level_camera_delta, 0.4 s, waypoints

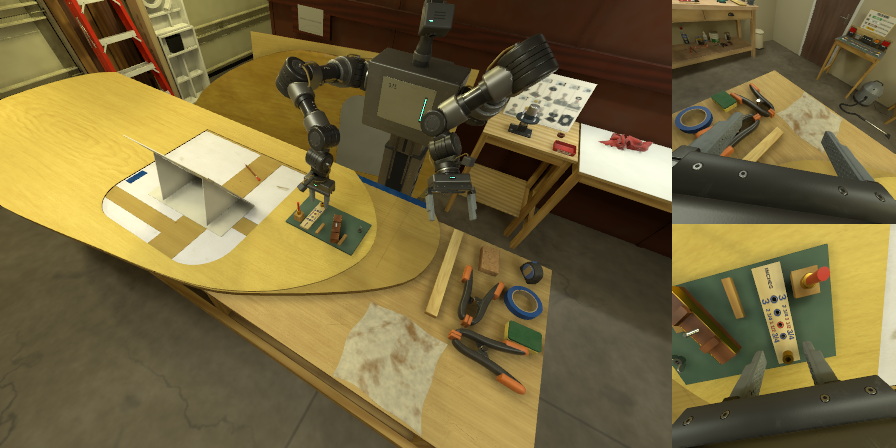R -29 805 773, 0 100 0, -86 0 51, 52. L 359 589 525, 6 50 -86, -100 0 -7, 110. Base. Camera 892, 3 77 63, 100 -4 0

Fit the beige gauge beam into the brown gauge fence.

R498540501 L500500499500500500500
